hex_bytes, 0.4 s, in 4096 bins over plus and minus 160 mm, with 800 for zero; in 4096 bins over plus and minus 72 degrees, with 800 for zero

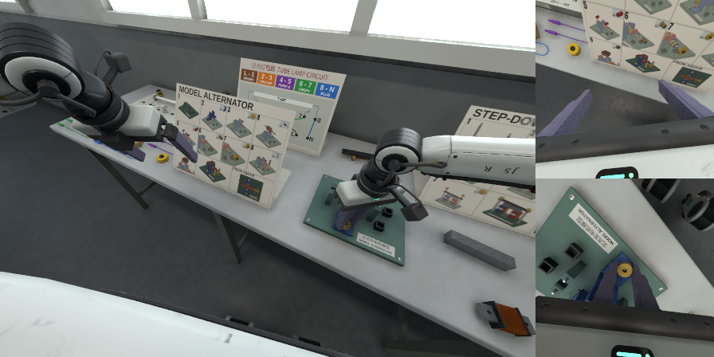R 217 452 237, 0 100 1, -98 0 -18, 27. L -258 303 345, 2 91 42, 100 0 -4, 128. Base. Head 12 48. Camera 495, 0 75 66, 100 0 0

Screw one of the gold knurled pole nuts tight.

8058038027FE7FCD3FD28800800800800800800000800800800800800
